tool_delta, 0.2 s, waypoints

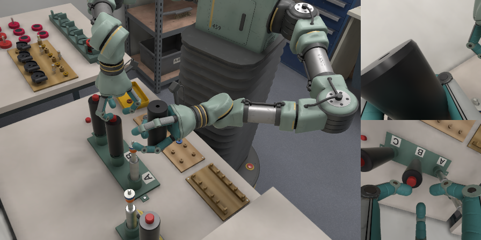R -141 616 657, 0 100 -1, 50 0 -87, 34, tips 0 -25 133, 22 12 133, -22 13 133. L -68 548 517, -91 -1 -42, -42 0 91, 30, tips 0 -15 123, 19 -14 147, -28 -14 147. Base. Camera 871, 5 69 72, 100 -7 0

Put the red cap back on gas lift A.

R494440499500501500499t500500500i500500500m500500500 L501542531494500500506t500487488i499515498m497508499 B500500500
